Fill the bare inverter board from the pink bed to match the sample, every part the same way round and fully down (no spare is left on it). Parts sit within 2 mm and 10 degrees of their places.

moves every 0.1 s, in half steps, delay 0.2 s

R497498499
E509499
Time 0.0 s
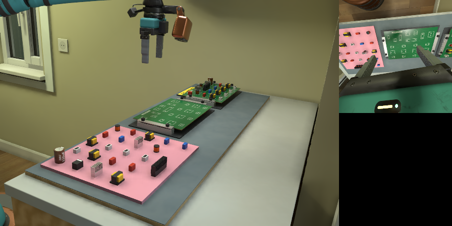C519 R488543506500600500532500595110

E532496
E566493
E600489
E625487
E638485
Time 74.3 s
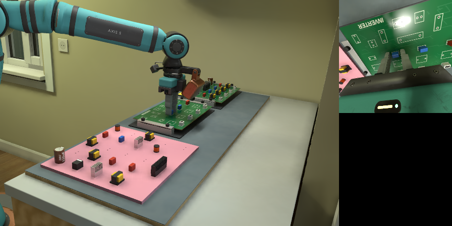C519 R506589509500600500546500589028

R475470477
R455480460
R430490435
R407494415
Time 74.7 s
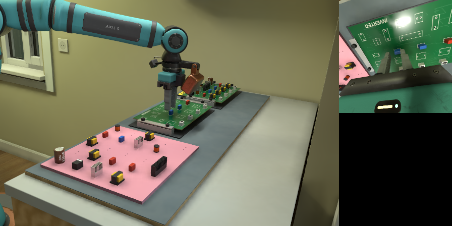C519 R503584507500600500546500589028

R394496404
R388496396
R385498395
R385498395
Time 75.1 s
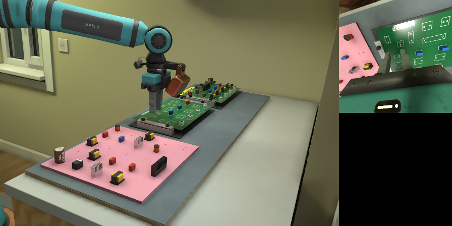C519 R488583493501600500546500589028

R385498395
R386500397
R393508402
R404514414
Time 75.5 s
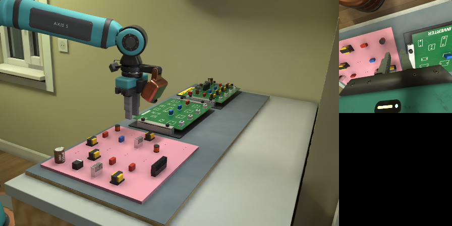C519 R471583476501600500546499589028

R430516437
R455514460
R477510478
hold
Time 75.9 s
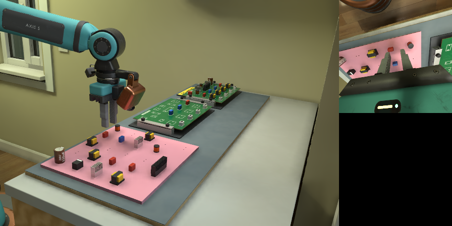C519 R459586466501600500546499589028

hold
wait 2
R498504501
R496512502
R496522502
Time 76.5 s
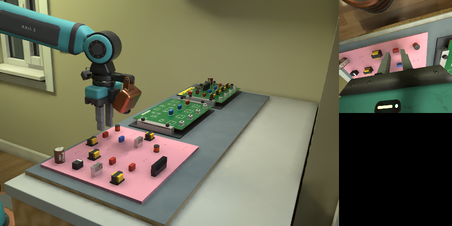C519 R457587463500600500546500589028

R496526500
R497526499
R497522499
R498514501
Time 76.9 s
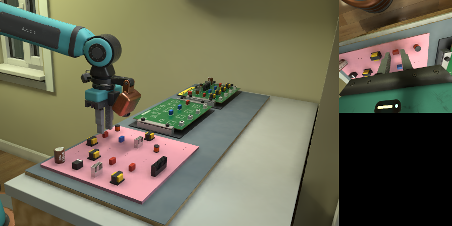C519 R457590464500600500546500589028

hold
hold
hold
hold
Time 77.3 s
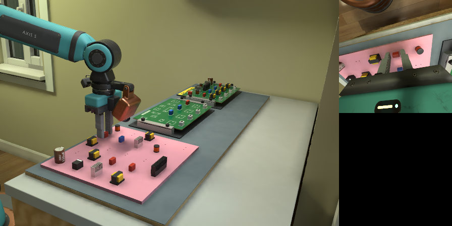C519 R457593464500600500546500589028

hold
R500498500
hold
hold
R498498501500498500472
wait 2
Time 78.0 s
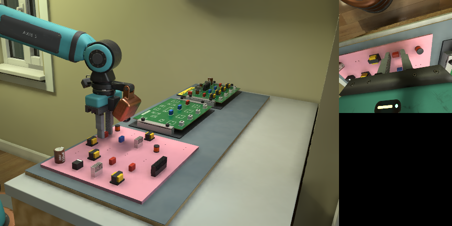C519 R457593464500600500546500589024

hold
R498494501
R498486501
R501470502
R504448504
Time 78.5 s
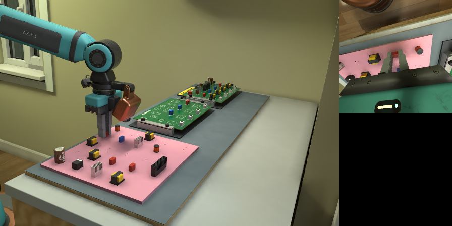C519 R457593464500600500545500589017

R516440514
R537444529
R561460546
R585478563
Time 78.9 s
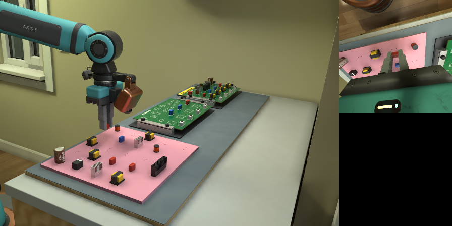C519 R458586465500600500545500589017

R600490575
R608496582
R609498584
R610498586
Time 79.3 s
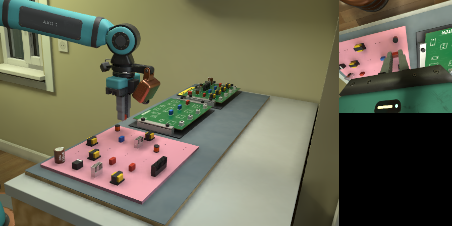C519 R472582474500600499545501589017

R605502579
R594508571
R575512556
R550512538
